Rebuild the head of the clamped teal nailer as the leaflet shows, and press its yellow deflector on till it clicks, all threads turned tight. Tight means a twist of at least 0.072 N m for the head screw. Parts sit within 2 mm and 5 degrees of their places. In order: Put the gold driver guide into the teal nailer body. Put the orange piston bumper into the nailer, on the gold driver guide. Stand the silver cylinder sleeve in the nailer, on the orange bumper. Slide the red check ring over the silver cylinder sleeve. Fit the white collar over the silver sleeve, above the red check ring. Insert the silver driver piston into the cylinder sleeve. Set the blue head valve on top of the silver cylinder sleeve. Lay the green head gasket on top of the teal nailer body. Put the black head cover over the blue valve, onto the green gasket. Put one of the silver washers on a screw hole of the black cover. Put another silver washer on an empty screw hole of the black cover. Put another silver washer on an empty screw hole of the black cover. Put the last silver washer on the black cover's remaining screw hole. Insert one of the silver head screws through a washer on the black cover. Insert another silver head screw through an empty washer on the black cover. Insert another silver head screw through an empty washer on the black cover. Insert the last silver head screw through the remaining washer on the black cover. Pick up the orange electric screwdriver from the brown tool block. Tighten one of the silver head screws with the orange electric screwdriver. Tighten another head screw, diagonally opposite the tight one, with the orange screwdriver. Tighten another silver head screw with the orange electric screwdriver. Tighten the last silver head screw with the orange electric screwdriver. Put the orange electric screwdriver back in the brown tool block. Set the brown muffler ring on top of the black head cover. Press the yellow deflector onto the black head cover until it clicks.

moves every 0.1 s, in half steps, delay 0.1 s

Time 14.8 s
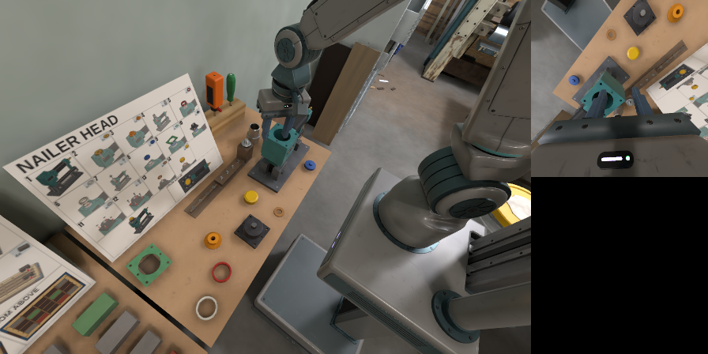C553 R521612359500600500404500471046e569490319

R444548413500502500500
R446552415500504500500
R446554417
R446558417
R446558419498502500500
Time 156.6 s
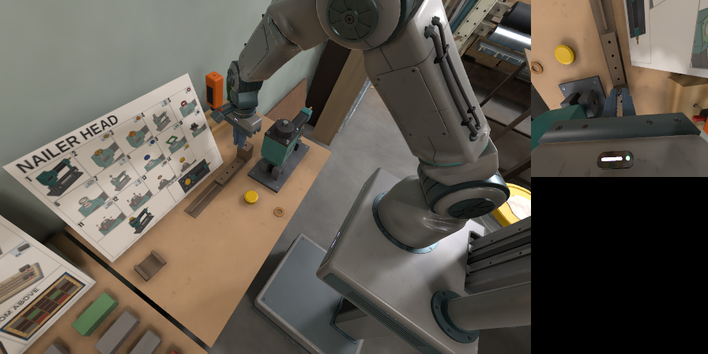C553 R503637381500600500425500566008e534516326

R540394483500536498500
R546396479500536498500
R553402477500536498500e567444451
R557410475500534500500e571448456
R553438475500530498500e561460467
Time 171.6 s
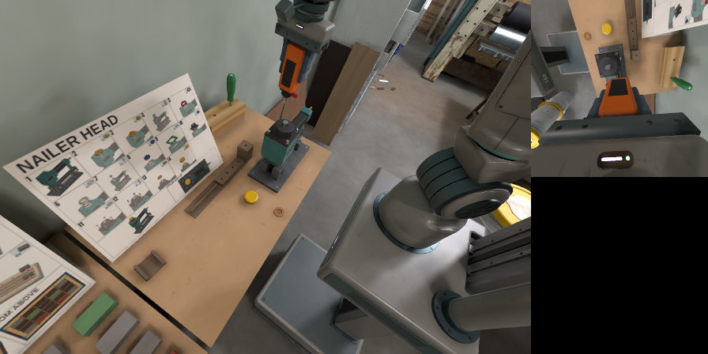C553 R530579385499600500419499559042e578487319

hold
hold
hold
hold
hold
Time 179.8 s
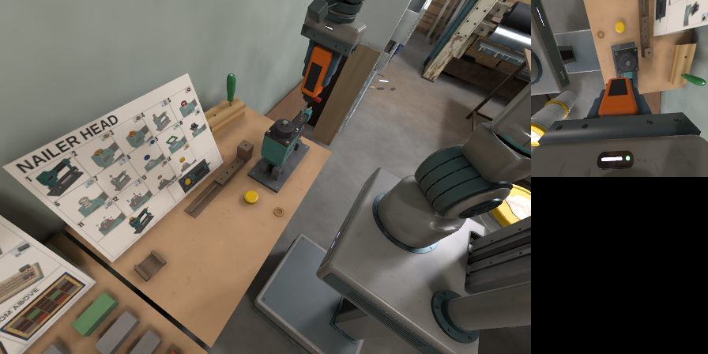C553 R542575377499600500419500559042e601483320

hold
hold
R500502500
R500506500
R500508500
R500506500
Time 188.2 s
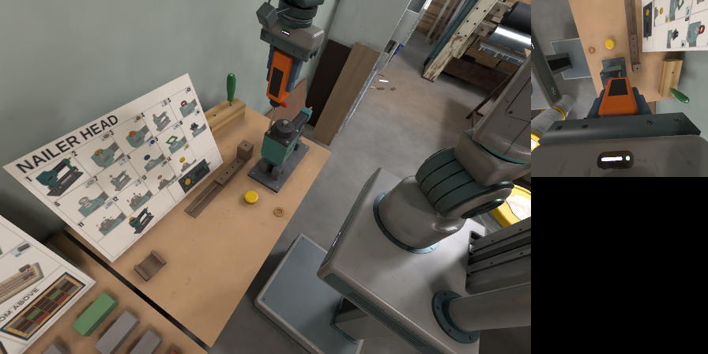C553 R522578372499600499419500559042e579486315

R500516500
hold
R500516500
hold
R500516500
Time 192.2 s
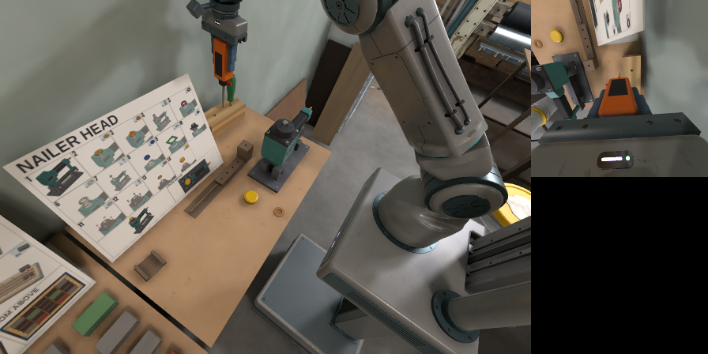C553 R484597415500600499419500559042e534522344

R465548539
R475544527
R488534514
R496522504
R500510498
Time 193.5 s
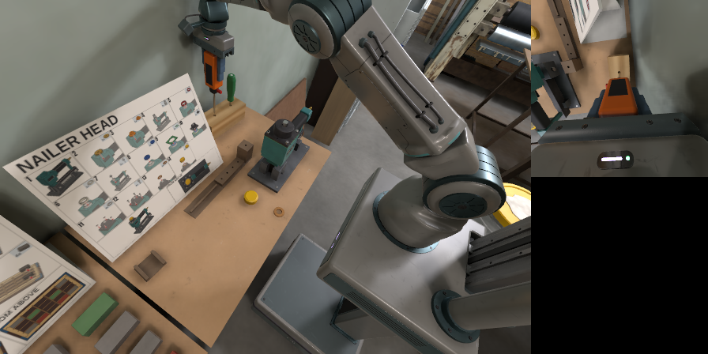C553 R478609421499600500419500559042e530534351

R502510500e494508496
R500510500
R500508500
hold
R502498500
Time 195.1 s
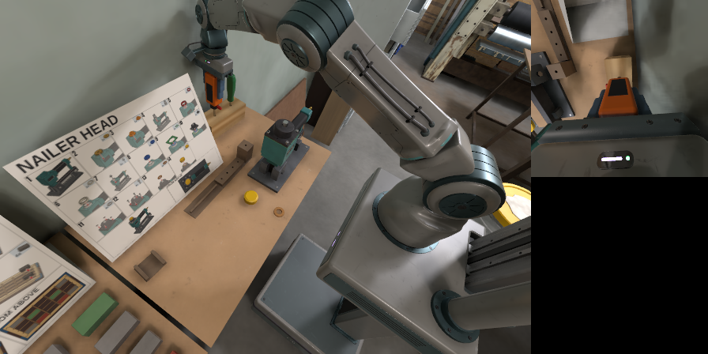C553 R478626421499600500419500559042e527540352

hold
R500500500
hold
hold
R502498500500500500514
hold
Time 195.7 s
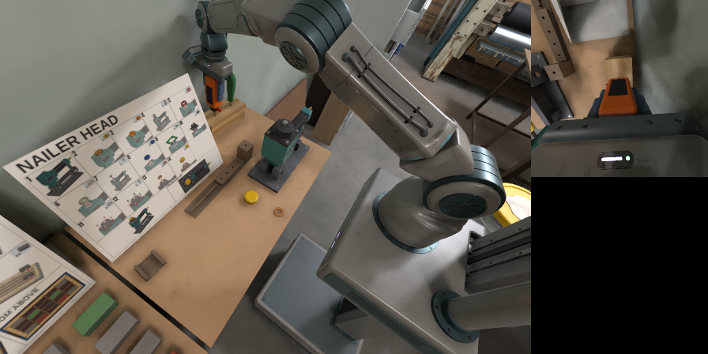C553 R478627421500600500419500559042e526541352

hold
R500502500
hold
hold
hold
R500482500
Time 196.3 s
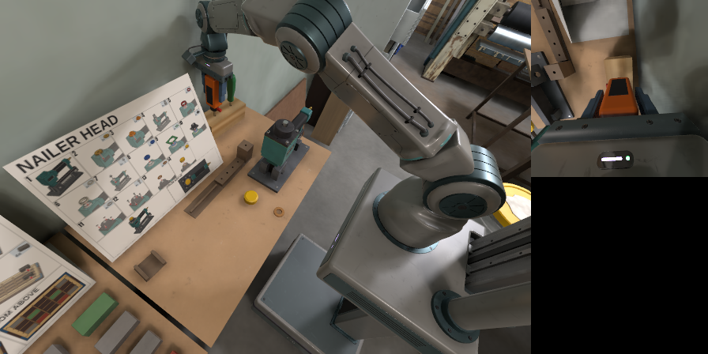C553 R478627421500600500419500559056e526541352

R500462500
R500436500
R500420498
R500402500
R502396496
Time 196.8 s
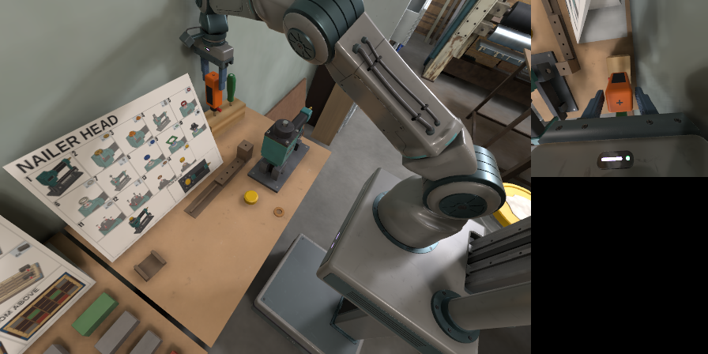C553 R478610421499600500419500559056e529534351

R511406476
R517428450498498500500
R526470423e514434424
R532510407500498500494
R534538401
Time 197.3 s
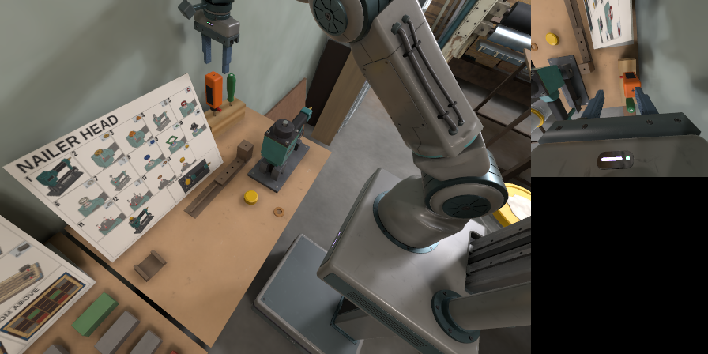C553 R482596410499600499419500558052e533522342

R536546403500498498500
R536550407
R538554409500498500500
R542554411500498500500
R548554413
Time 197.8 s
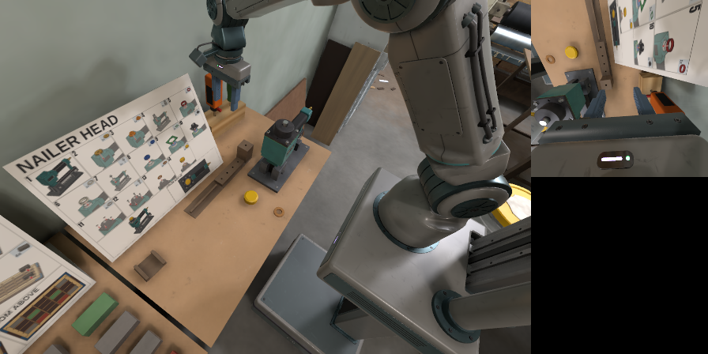C553 R491609385499600500418499557050e538510324

R552554417500498498500
R556554419
R560554423498498500500
R566554427498498500500
R568552431500498500500e518488478
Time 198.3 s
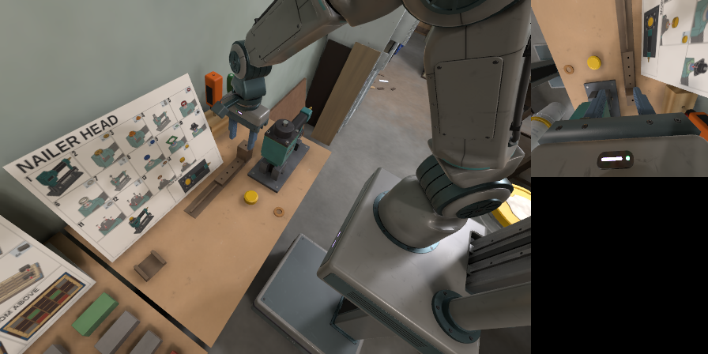C553 R507624363499600499417500556050e545503313

R571552434500498498500
R573554436500498500500
R575556440500498500500
R575560444500498500500
R569564445
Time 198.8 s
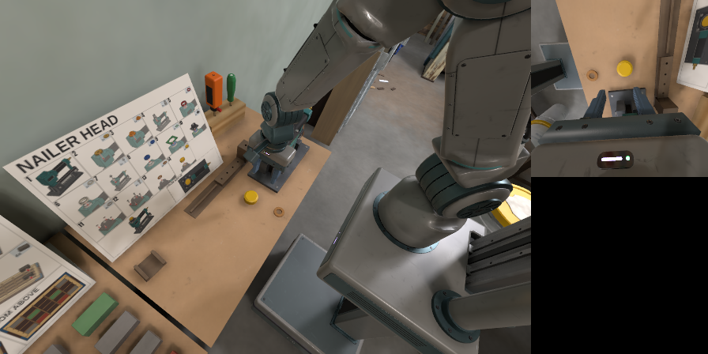C553 R525639347499600500416499554050e548501313

R559566453498498500500
R549566463
R537560475500498500500
R524554483
R512542488
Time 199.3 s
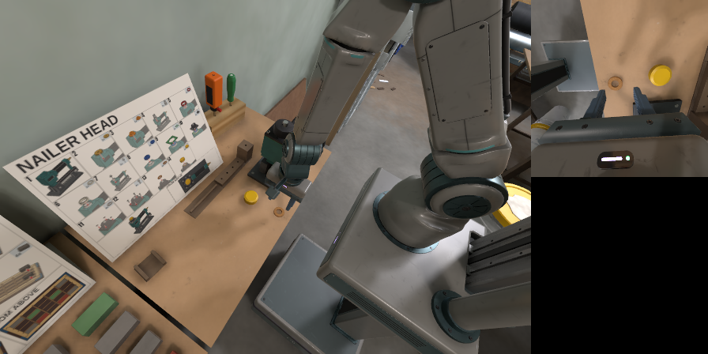C553 R537655338500600501415500553050e545508339

R504534494
R500520496
R498510498
hold
hold
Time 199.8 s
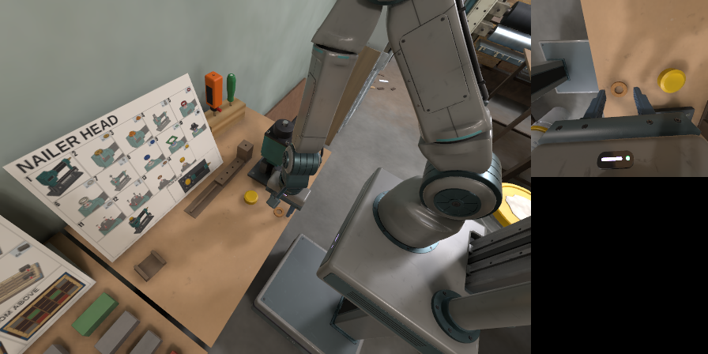C553 R538659337500600500415500553050e545514350

hold
R502510500
R504520500
R502522500
R500516500
R500508500
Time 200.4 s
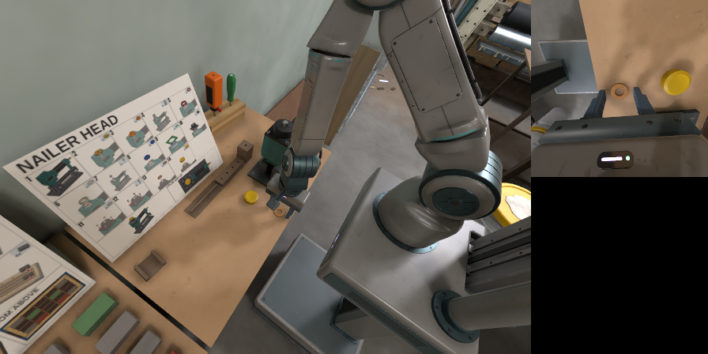C553 R538663337500600500415500553050e544518354

R500504500
hold
hold
R502500500
hold
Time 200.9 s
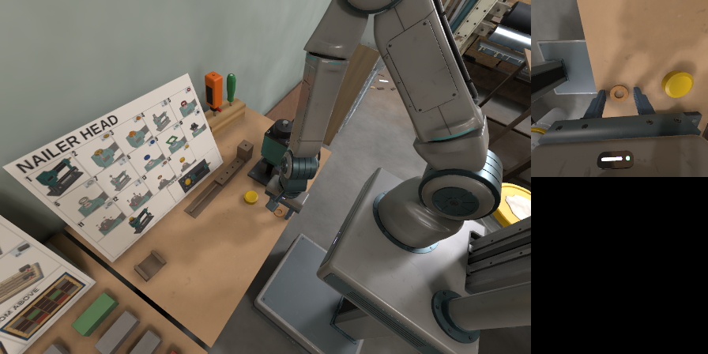C553 R538664337500600500415500553050e543519355

hold
R500500500500500500480
hold
hold
R500500500500500500495
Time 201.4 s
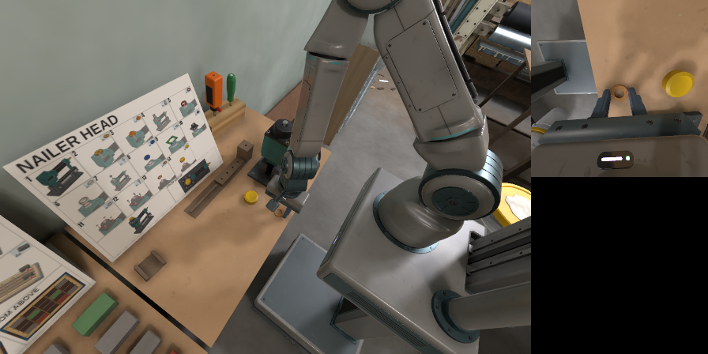C553 R538664337500600500415500553033e543519356

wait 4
R500484500
R500466500
R502452500
R502448500
R500444502500498498500
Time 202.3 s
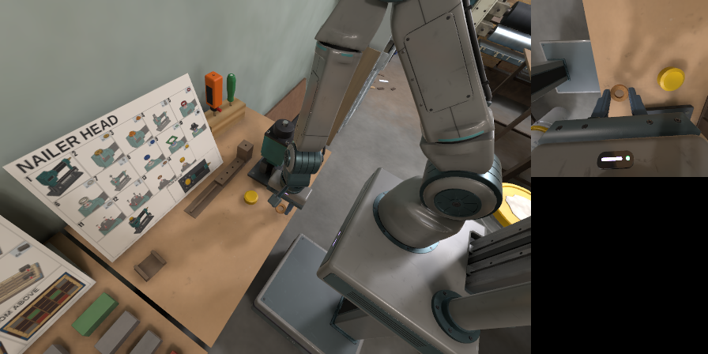C553 R538655337500600500415500553033e547509344

R498444502
R496442500e519456372
R500444502500500500500e536462415
R502438508e547462433
R498420510
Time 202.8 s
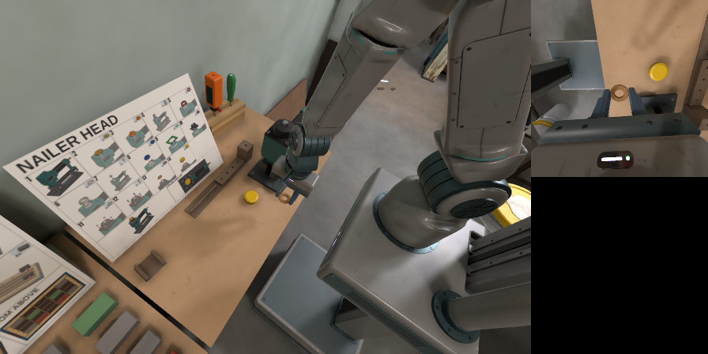C553 R538641338500600499415500553033e553498316

R498402514
R498396522
R497396530
R495400538502500498500
R493404548
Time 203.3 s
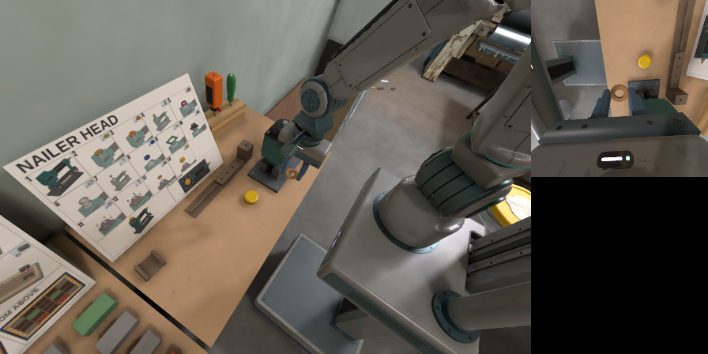C553 R537615344499600499415500552033e577487308

R491412562
R486424576
R484440588
R482458594
R484480590500498500500
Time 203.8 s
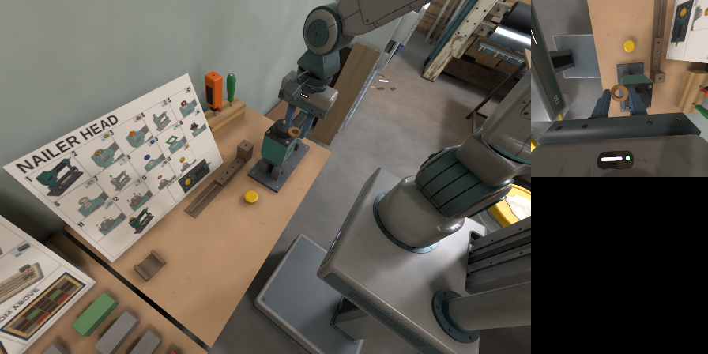C553 R535598360500600499415500552033e585484312

R486502578
R491526554
R493538530
R498536512
R500524502
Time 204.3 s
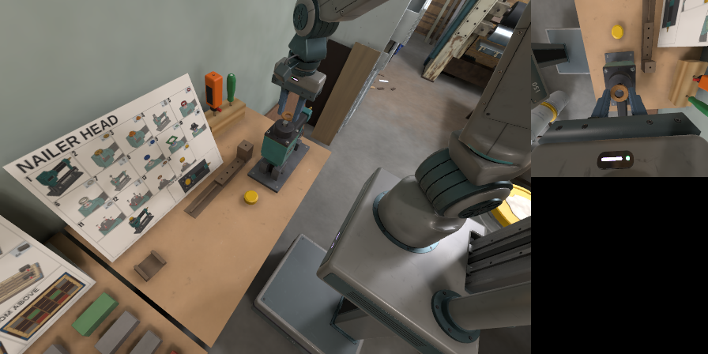C553 R532603375500600499414501552033e568490315

hold
hold
R500500500
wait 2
R500502500
R500506500
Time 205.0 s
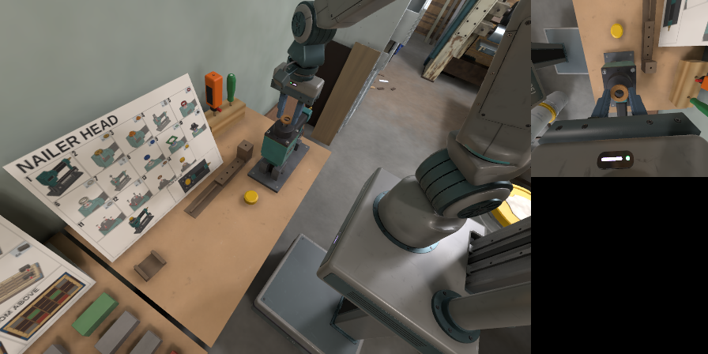C553 R532604375500600500414500552033e567490316

R500508500
R500510500
R500512500
R500512500
R500512500
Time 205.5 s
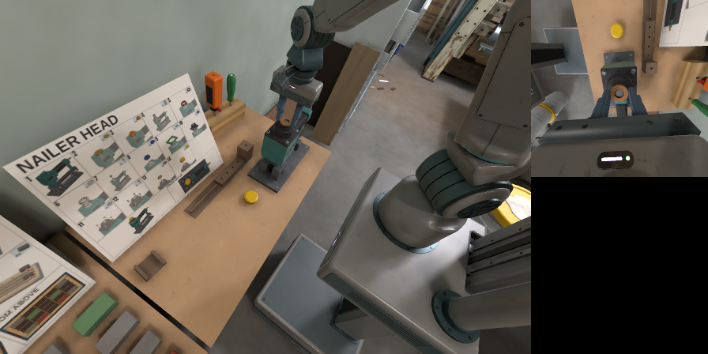C553 R532606375500600500414500552033e565491316

R500510500
R500508500
hold
hold
R500500500500500500510
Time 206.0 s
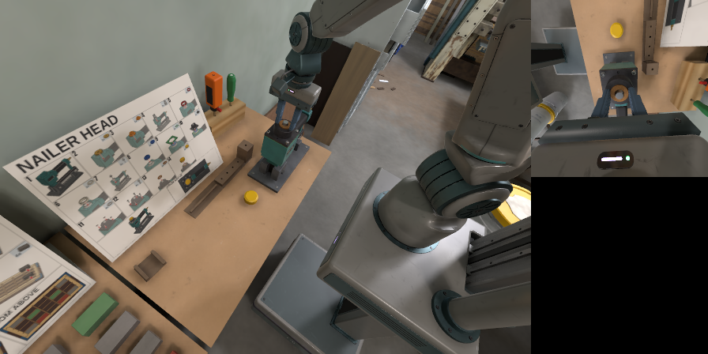C553 R532609375500600500414500552033e564492317

R500500500500500500507
hold
hold
hold
hold
R500482500
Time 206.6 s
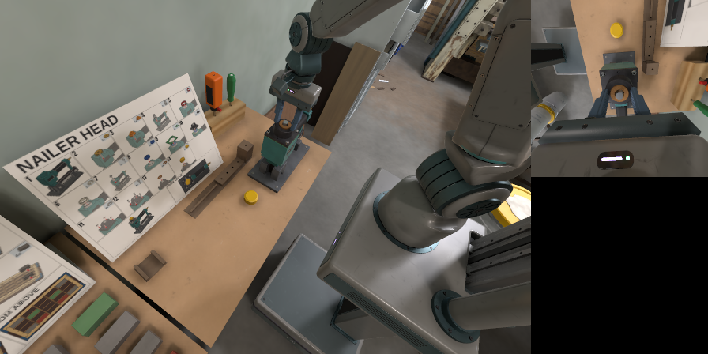C553 R532609375500600500414500552040e564492317

R498466498
R490464484
R481478466
R467514445
R459550433
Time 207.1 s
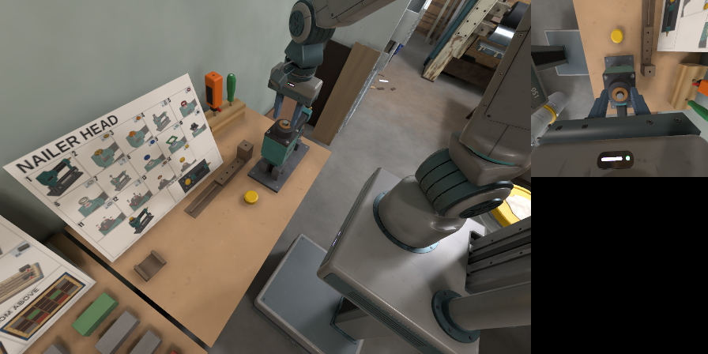C553 R528604369500600500414500552040e568490313

R458574429
R459580433500502500520
R465586441
R469594451
R477600459
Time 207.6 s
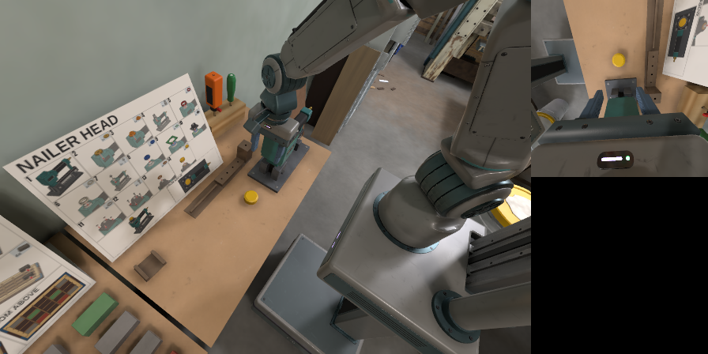C553 R518625353500600500415500552060e553498308

R483602470
R488598478
R490592486
R494578492
R498562496
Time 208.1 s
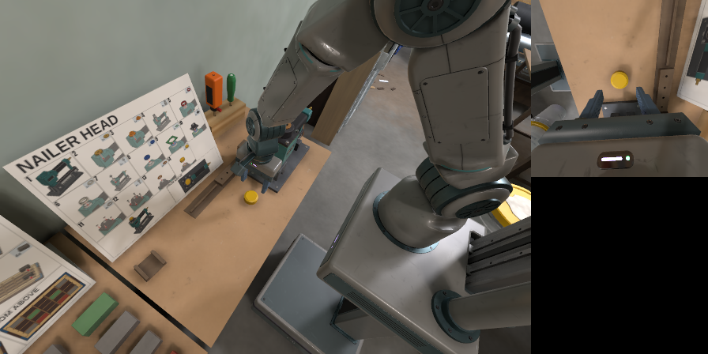C553 R515649348501600500415501552060e537511314

R500544498
R500530500e484520518
R498516500e492512508
Re496504502
hold
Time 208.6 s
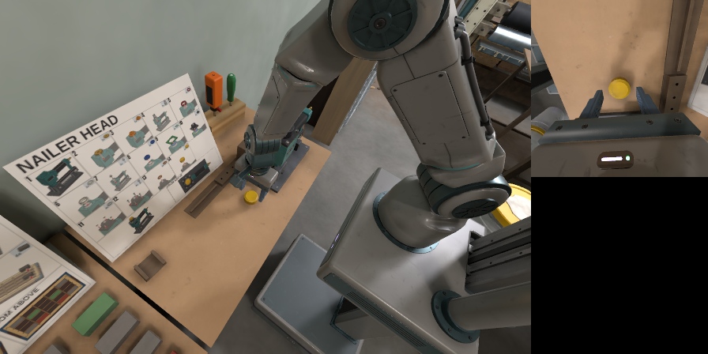C553 R515656347500600500415500552060e533516318

hold
hold
R502508502
R502518502
R502524502
R500524500
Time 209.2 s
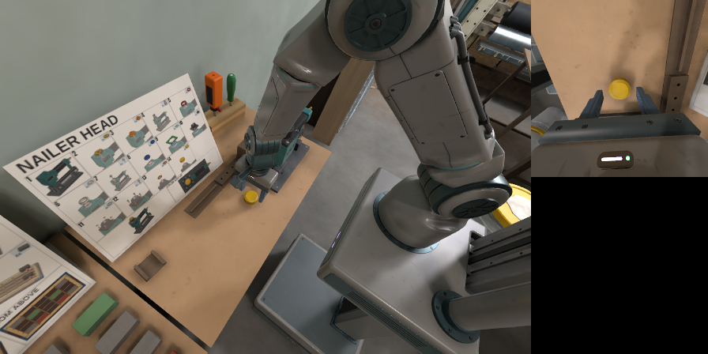C553 R515658348500600500415500552060e531518320

R500522498
R500520500
R500512500
R500506500
hold
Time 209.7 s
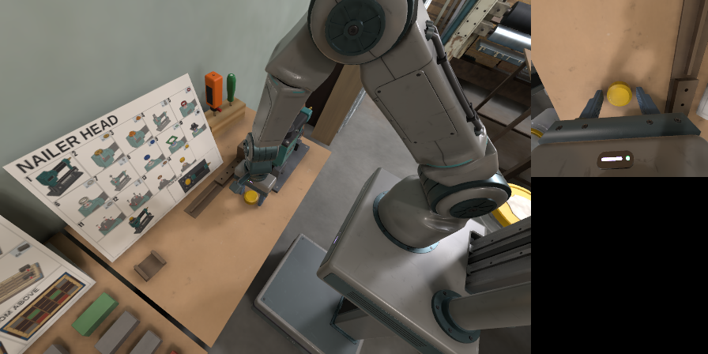C553 R515663347500600500415500552060e529521323

hold
R500500502500502500480
hold
hold
R500500500500500500494
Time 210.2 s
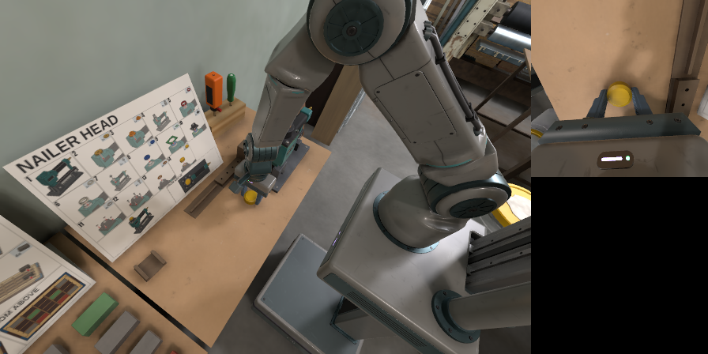C553 R515663348500600500415500553043e529521323

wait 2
R500482500
R500460500
R502434500
R504416500
R504400502500498500500
R504390506
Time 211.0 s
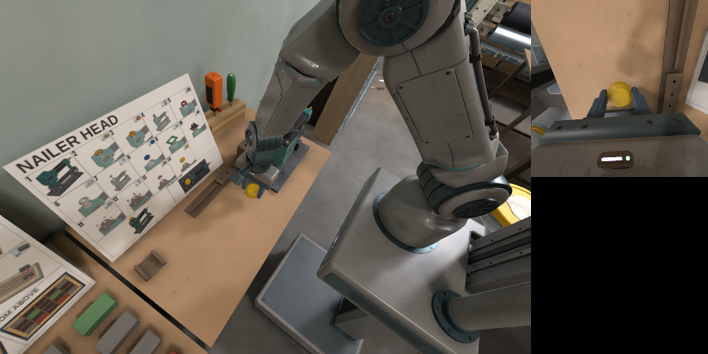C553 R515649348500600500415500553043e539509313

R506386510
R508386514
R512388518
R513388524e578454484
R519392534
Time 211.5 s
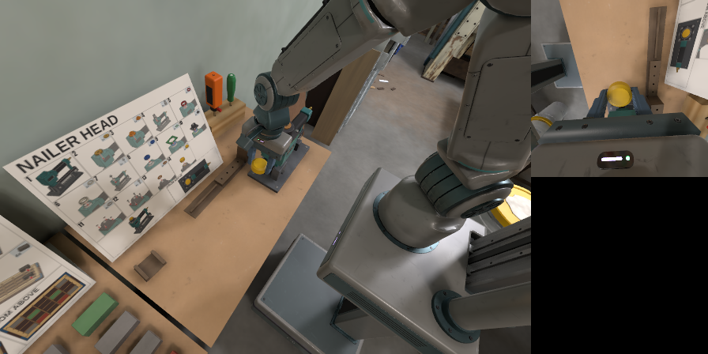C553 R517620351499600500415500552043e559495306

R525398545
R535412561
R542428573
R546454579
R544478575
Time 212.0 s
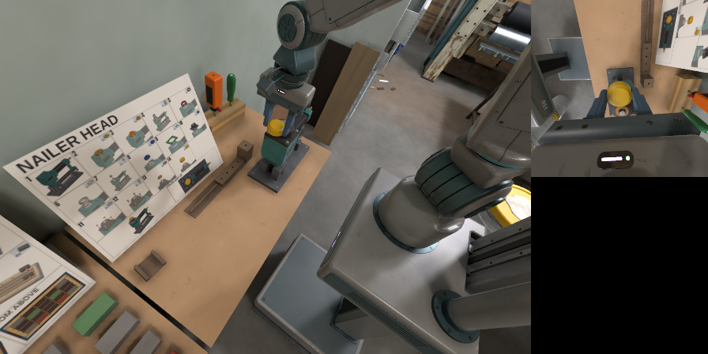C553 R525599363499600499415500552043e572488310

R533512557
R519536534
R508540514
R502528506
R502514500
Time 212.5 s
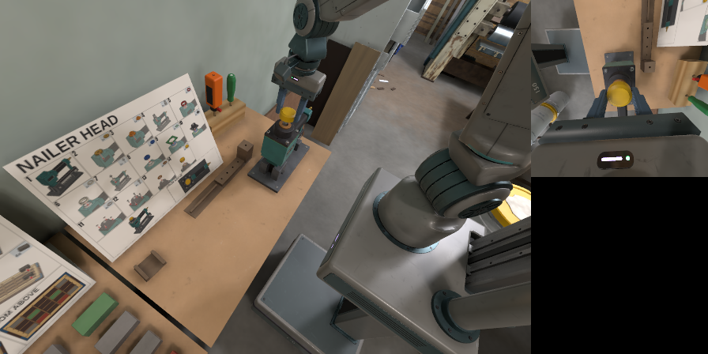C553 R532602375500600499415500552043e568490315

R502506500500498500500
hold
hold
R498504500
R498510500
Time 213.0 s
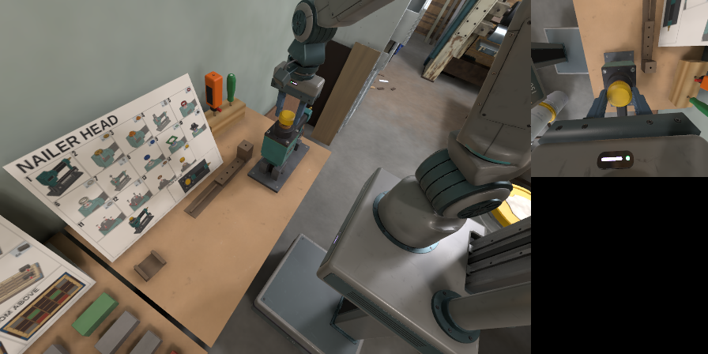C553 R532604375500600500414500552043e567490316

R500512500
R500512500
R500512500
R500512500
R500510500
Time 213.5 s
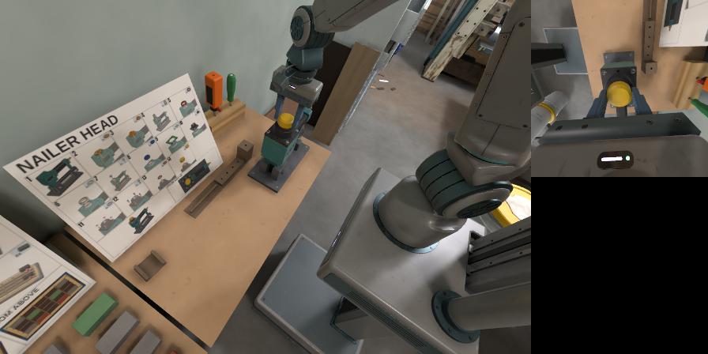C553 R532606375500600500414500552043e565491316

R500508500
R500508500
R500510500
R500512500
R500514500
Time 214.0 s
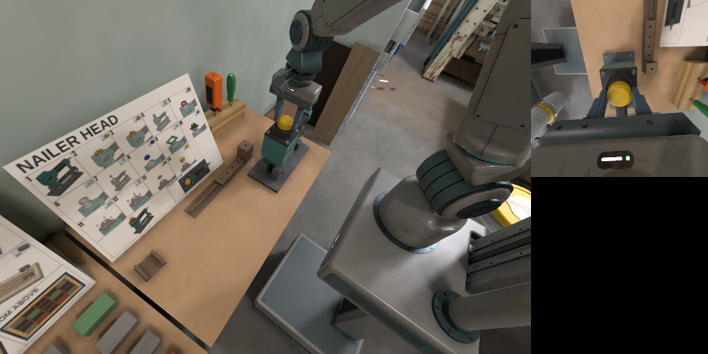C553 R532608375500600500414500552043e564492317

R500514500
hold
hold
R500504500
R500498500
R500496500
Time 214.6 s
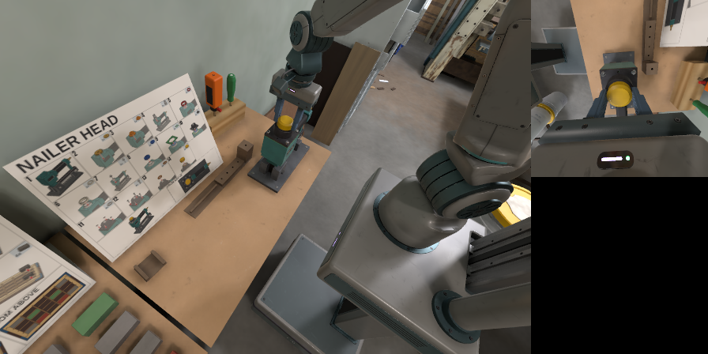C553 R532608375500600500414500552043e564492316

hold
hold
R500500500
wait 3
R500500500500500500510
R500500500500500500507
hold
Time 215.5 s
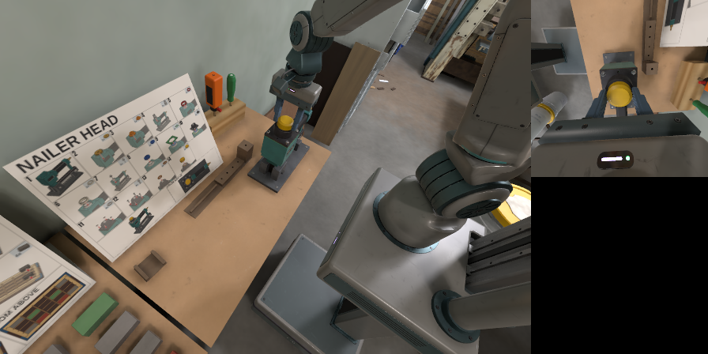C553 R532608375500600500414500552051e564492317

hold
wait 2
R500484500
R500468500
R500452500
R502446500
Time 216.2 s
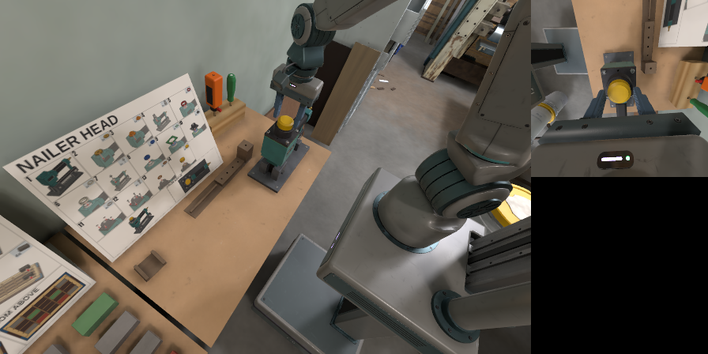C553 R532602375500600500414500552050e568490316

R500442500
R500446500
R500458500
R500472502
R500486502
